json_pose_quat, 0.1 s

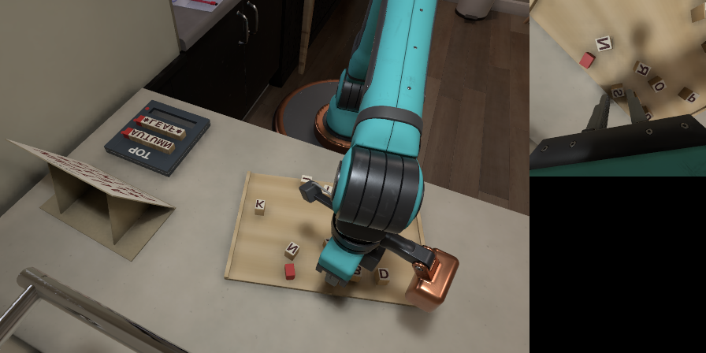R 808 -96 836, 0 0 -100, -90 44 0, 30. Camera 1045 -190 1363, -61 -8 -79, -15 99 2
{"arm": {"position": [0.808, -0.096, 0.836], "rotation": [0.001, 0.529, -0.848, -0.001], "gripper": 0.030}}

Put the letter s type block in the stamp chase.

{"arm": {"position": [0.807, -0.095, 0.819]}}
